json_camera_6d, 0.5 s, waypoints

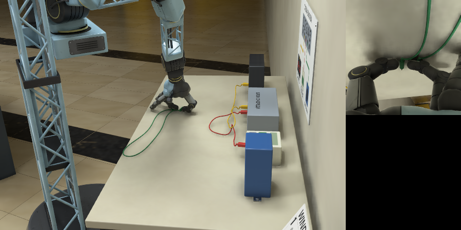R 34 -25 1983, 12 72 69, -91 -19 36, 17, tips 0 -22 158, 30 125 157, 0 18 158, -30 124 157. Base. Camera 1579, -5 -91 -41
{"arm": {"position": [0.034, -0.025, 1.983], "rotation": [-0.387, 0.671, -0.633, -0.914, -0.187, 0.361], "gripper": 0.017, "thumb": [0.000, -0.022, 0.158], "index": [0.030, 0.125, 0.157], "middle": [0.000, 0.018, 0.158], "ring": [-0.030, 0.124, 0.157]}, "base": [0.000, 0.000, 0.000]}

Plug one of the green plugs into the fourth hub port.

{"arm": {"position": [0.034, -0.023, 1.982], "rotation": [-0.383, 0.672, -0.635, -0.914, -0.176, 0.365], "gripper": 0.021, "thumb": [0.000, -0.022, 0.158], "index": [0.030, 0.125, 0.157], "middle": [0.000, 0.022, 0.163], "ring": [-0.030, 0.124, 0.157]}, "base": [0.000, 0.000, 0.000]}
